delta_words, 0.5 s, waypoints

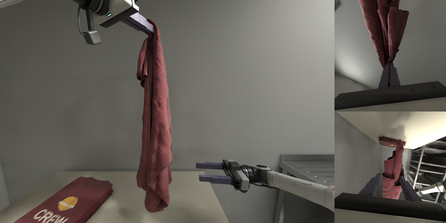R 145 329 450, -100 0 8, -8 0 -100, 70. L -63 -227 421, 50 -9 86, -87 0 50, 3. Base. Head -5 8. Camera 614, 0 14 99, 100 0 0

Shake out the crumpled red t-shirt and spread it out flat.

R right 0 tipaway 0 L right 0 tipaway 0 close 3 E500501
